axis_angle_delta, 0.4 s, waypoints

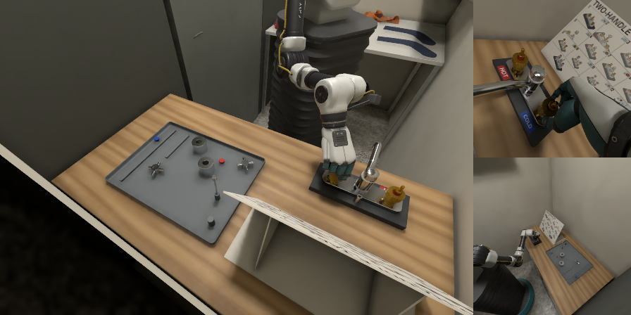R 553 -316 78, 4 11 -99, 95 -32 0, 25, tips 15 18 124, 15 73 126, 6 44 70, -10 40 63, -22 40 57. Base. Camera 804 -705 589, -61 20 -76, 36 93 -4

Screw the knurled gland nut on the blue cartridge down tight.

position: 0.0 0.0 0.0; rotation: 0.15 0.90 -0.40 0.2; gripper: 2.2; thumb: -1.8 0.4 0.0; index: 1.9 -0.4 0.0; middle: 0.0 0.0 0.0; ring: 0.0 0.0 0.0; little: 0.0 0.0 0.0
base: 0.0 0.0 0.0
